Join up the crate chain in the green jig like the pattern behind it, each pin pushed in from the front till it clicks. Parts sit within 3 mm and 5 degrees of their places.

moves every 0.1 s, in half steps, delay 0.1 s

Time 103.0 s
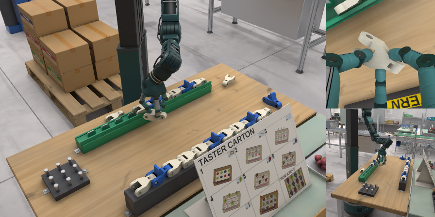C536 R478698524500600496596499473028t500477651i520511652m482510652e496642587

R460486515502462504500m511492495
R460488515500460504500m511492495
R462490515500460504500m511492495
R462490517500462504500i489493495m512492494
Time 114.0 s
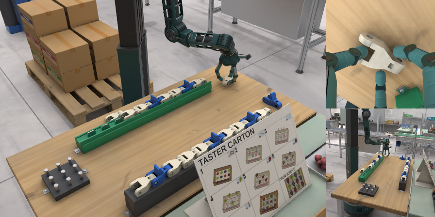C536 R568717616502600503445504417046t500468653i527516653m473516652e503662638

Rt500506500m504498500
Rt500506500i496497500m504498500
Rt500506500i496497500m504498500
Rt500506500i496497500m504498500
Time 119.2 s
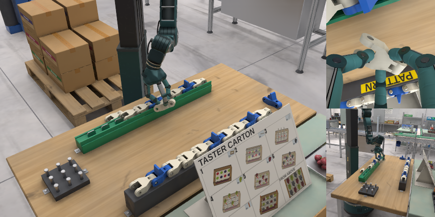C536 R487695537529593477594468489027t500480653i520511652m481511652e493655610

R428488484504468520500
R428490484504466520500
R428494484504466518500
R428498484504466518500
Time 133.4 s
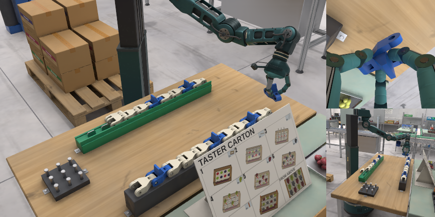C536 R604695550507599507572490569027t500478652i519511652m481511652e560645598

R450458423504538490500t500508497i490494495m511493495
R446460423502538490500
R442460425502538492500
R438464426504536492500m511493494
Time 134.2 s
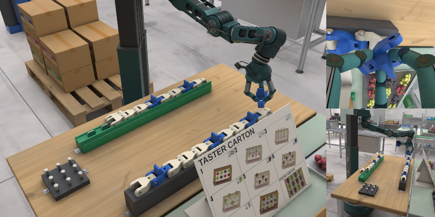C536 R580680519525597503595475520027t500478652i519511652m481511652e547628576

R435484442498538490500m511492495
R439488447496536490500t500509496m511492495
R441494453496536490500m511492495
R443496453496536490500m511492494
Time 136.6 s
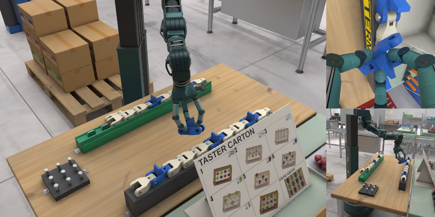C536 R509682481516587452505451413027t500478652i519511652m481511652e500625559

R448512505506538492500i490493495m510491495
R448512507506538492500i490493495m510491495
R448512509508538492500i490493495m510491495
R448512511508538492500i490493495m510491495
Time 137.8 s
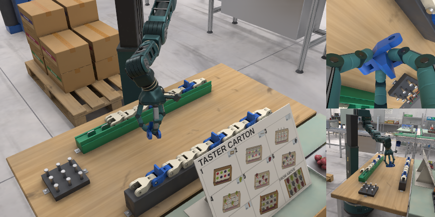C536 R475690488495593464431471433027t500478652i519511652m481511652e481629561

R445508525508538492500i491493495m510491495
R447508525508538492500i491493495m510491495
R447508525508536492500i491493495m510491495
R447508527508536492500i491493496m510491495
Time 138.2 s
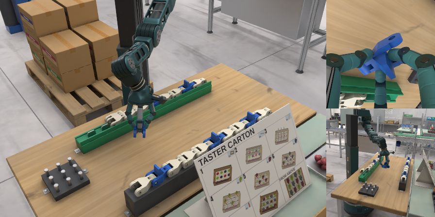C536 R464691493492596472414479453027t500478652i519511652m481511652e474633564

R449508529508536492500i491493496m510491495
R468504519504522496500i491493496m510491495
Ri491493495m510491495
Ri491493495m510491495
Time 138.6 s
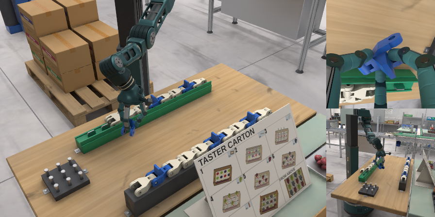C536 R455693498491597478406484470027t500478652i519511652m481511652e468636567

Ri491493495m510491495
R500500500500500500500i491493496m510491495
Ri491493496m510491495
R488500508502510498500i491493496m510491495
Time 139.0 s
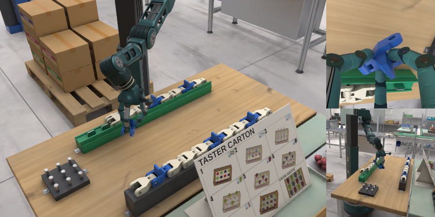C536 R455693498491597478406484470027t500478652i519511652m481511652e468636567

R468504519504524496500i491493496m510491495
R451506529506534494500i491493496m510491495
R445506533508536492500i491493496m510491495
R445506533508536492500i491493495m510491495
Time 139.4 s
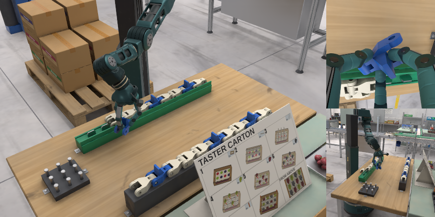C536 R448694502490598483402488487027t500478652i519511652m481511652e465638569

R449508533508536492500i491493495m510491495
R451508535508536492500i491493495m510491495
R451506535506538492500i491493496m510491495
R449506535506538492500i491493496m510491495
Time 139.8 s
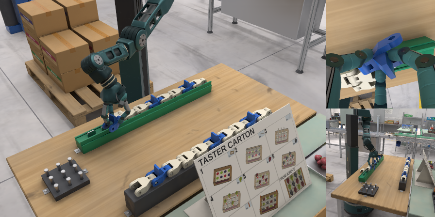C536 R438695510493599491401494512027t500478652i519511652m481511652e458640573

R449506535506536492500i491494496m510490495
R457504529506530494500i491493496m510490495
R469504521506522496500i491493496m510490495
R484502512504512498500i491493496m510490495
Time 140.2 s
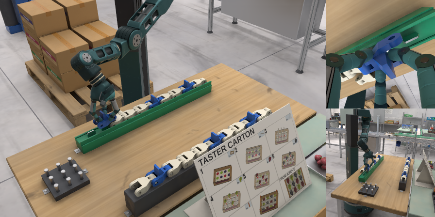C536 R428697516496600497407498535027t500478652i519511652m481511652e452641578

Ri491493496m510490495
Rt500510496i491493496m510490495
Ri491493496m510490495
Ri491493495m510490494
Ri491493495m510490494
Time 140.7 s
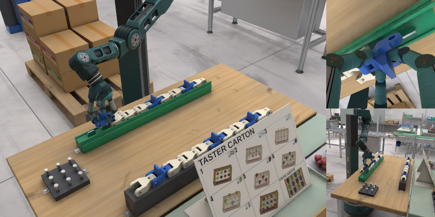C536 R427697517497600498408498539027t500478652i519511652m481511652e451641579

R500502502i491493495m510490494
R500506502i491493496m509490495
R500506504i491493496m509490495
R500506504500498500500i491493496m509490495
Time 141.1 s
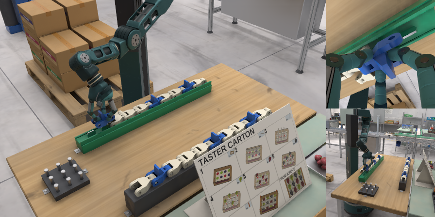C536 R427698517497600498408498538027t500478652i519511652m481511652e451641579

R500508502i491493496m509490495
R500514500i491493496m509490495
R500522500i491493496m509490495
R500528500i491493496m509490495
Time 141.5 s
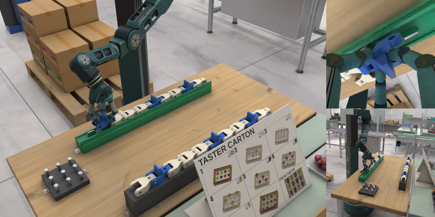C536 R427700518497600498407498538027t500478652i519511652m481511652e451642579

R500530500i491493495m509490495
R500524500i491493495m509490495
R500516500i491493495m509490495
R500506500i491493496m509490495
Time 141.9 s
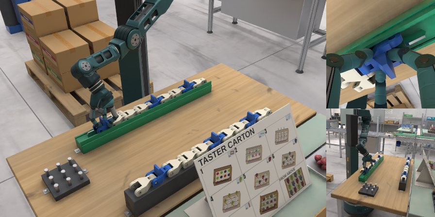C536 R427705518497600498407498538027t500478652i519511652m481511652e451641579

Ri491493496m509490495
Ri491493496m509490495
R500500500i491493496m509490495
Ri491493496m509490495
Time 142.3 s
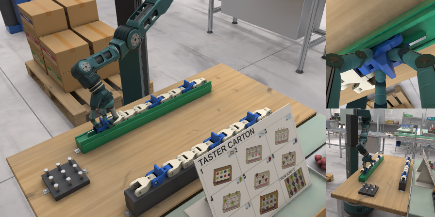C536 R427706518497600498407498538027t500478652i519511652m481511652e451641579

Ri491493496m509490495
Rt500505498i495497498m505495498
Rt500501500i499500500m501500500
Rt500499500i501500500m499500500
Rt500498500i501501500m499501500
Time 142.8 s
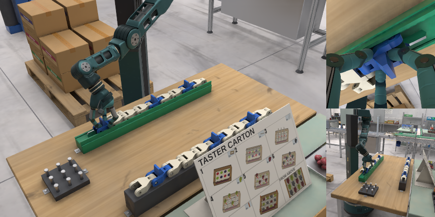C536 R427706518497600498407498538028t500478652i519511653m480512653e451640579

Rt500497500i502501500m498501500
Rt500496500i502501500
Rt500491500i506504499m493504499
Rt500489501i506503500m494503500
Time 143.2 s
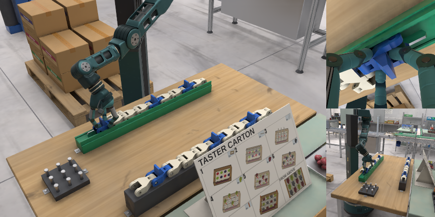C536 R426706518497600498407498538032t500477652i521512653m478513653e451640579

Rt500488502
Rt500491501
R502500500t500493501
R502496500
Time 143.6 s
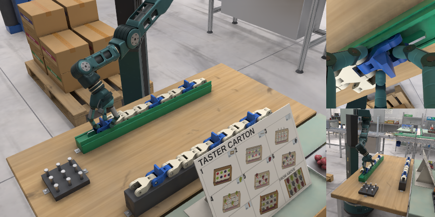C536 R426706518497600498407498538046t500468652i526515653m473516653e451640579

R500482500t500501501
R500464500t500505500
R500446502t500506500
R500436502
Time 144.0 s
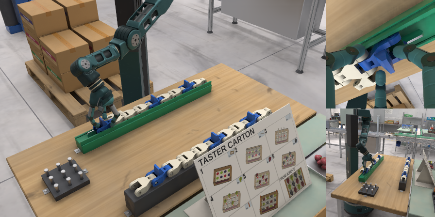C536 R427702518497600498407498538048t500465653i527515653m473516653e451641579

R500442500
R500456500
R500476500500500500500
hold
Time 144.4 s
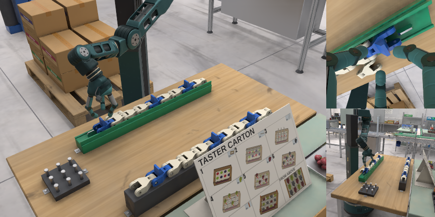C536 R427691518497600498407498538046t500469653i527515653m473516653e451641579

hold
R500500502
hold
hold
B498500501
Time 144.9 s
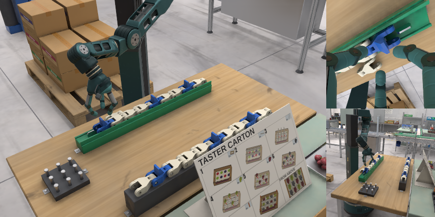C536 R427689518497600498407498538046t500469653i527515653m473516653e451641579

B494500505
B486500510
B478500513
B470500514
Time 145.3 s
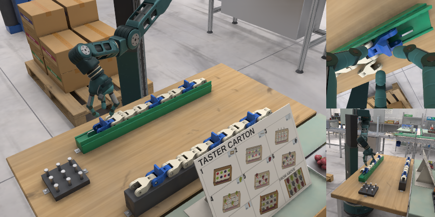C536 R429689516496600498406497534046t500469653i527515653m473516653e450641578

B464500515
B457500521
R500500500 B451500526
B445500532
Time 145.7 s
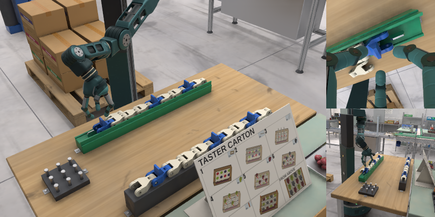C536 R422689514497600497404498527046t500469653i527515653m473516653e441641577

B441500538
B437499543
B433499548
B429499551
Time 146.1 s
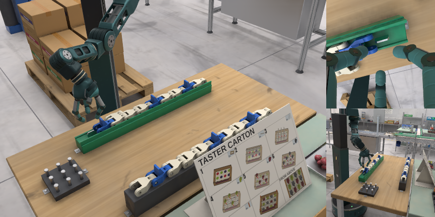C536 R414689510497600497401498515046t500469653i527515653m473516653e425641575

R500500498 B427498554
B426498557
B426497558
B426497557
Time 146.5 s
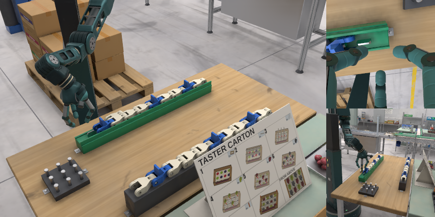C536 R404689502498600497400498499046t500469653i527515653m473516653e406641569

B426497557
B428497554
B430497554
B434497551
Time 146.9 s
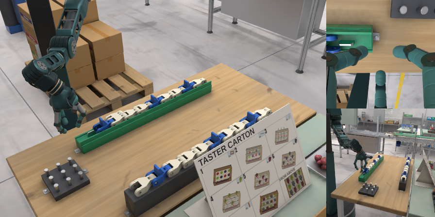C536 R399689495498600496401498485046t500469653i527515653m473516653e388641560

B438498548
B443498544
B448498540
B453498536
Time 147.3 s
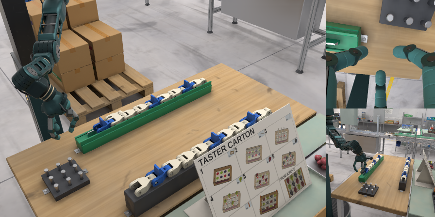C536 R393689486499600496405498470046t500469653i527515653m473516653e375641550

B459499530
B466499524
R500500500 B474499519
B482500514
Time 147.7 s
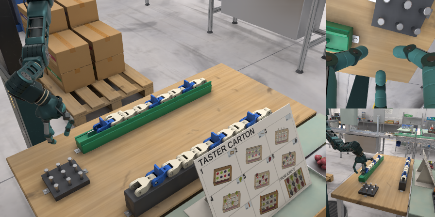C536 R391689481499600496408498462046t500469653i527515653m473516653e366641542

B489500508
hold
hold
hold
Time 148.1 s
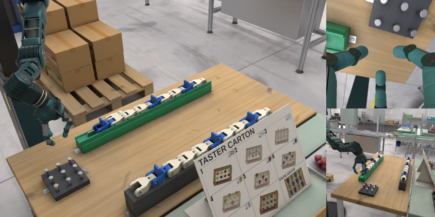C536 R390690480499600496408498460046t500469653i527515653m473516653e364640539

hold
R498500500
hold
hold
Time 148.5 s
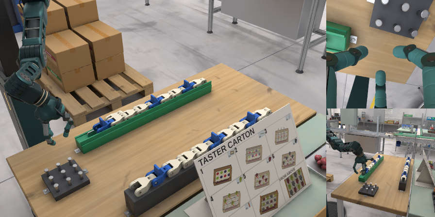C536 R390689480499600496408498460046t500469653i527515653m473516653e364640540

hold
R510500512500504500500
R521502525500508500500
R539504545500512498500
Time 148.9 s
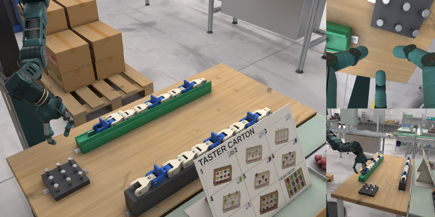C536 R391690481499600496408498462046t500469653i527515653m473516653e364642540

R553504563500518498500
R562504580500520498500
R564500586500522500500
R562498589500522500500
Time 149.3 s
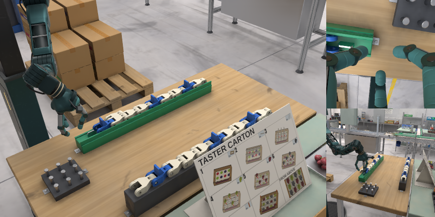C536 R402690495500600496404499474046t500469653i527515653m473516653e368656549

R558498591500522500500
R556500593500520500500
R556502593500520500500
R556508593502520500500
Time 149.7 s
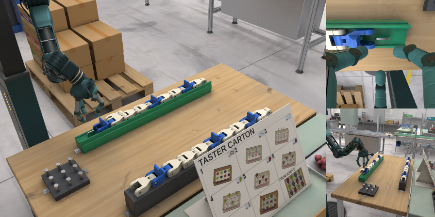C536 R415690514499600495401498489046t500469653i527515653m473516653e374669562

R554516591502520500500
R554524587500520500500
R554530585500518500500
R554534585502518500500
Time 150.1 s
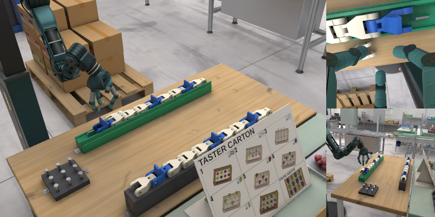C536 R426694533498600496400498503046t500469653i527515653m473516653e379677576

R554536585502518500500
R552538581500518500500
R548536575500516500500
R537526557500512500500
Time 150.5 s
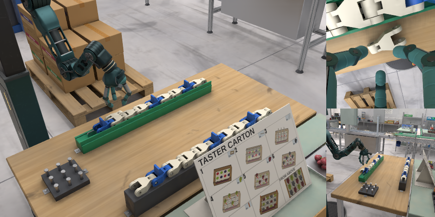C536 R437702550497600497401498516046t500469653i527515653m473516653e381682589

R525516537500508500500
R512508516
hold
hold
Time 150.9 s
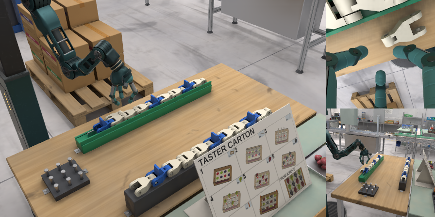C536 R442705557497600497402497521046t500469653i527515653m473516653e382684595

hold
R494500498498498498500t500501500i499500500m501499500
R488502492496496496500
R478504483492494492500
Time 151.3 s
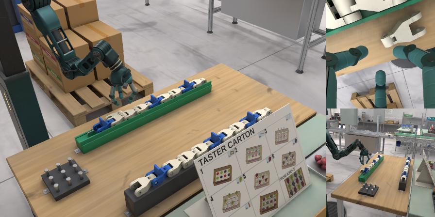C536 R441705557498600496402499520045t500469653i527515653m473516653e382684595

R471504475488492488500
R467504469486490486500
R469502467488490486500
R479502471490492488500
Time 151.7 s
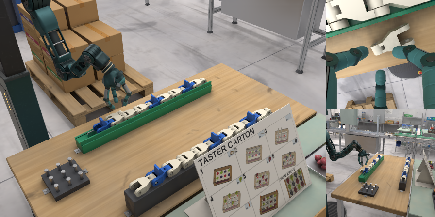C536 R435706551507599488401509514044t500470653i526515653m474515653e375687597

R491502478494494492500
R496502488496498496500
hold
hold
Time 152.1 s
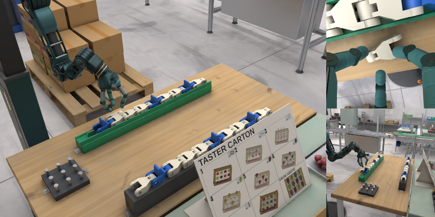C536 R433706547513598484402514510044t500470653i526515653m474515653e370688597

hold
R500512502
R498526502
R496544502
R494552502
